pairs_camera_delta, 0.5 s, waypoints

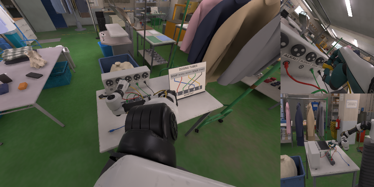R -111 -55 721, 24 1 97, 10 -100 -1, 2, tips 17 35 106, 19 58 107, 6 45 62, -11 43 56, -22 42 51. Base. Head -76 46. Camera 1512, 1 -69 -72

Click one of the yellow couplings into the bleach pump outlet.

position x=+10 y=-22 z=+87 rotation rx=-7.9 ry=-1.0 rz=+26.3 grip=-2 thumb thumb_x=+3 thumb_y=+21 thumb_z=-14 index index_x=+4 index_y=-18 index_z=-11 middle middle_x=+0 middle_y=+0 middle_z=+0 ring ring_x=+0 ring_y=+0 ring_z=+0 little little_x=+0 little_y=+0 little_z=+0 | base forward=+0 left=+0 turn_left=+0.0
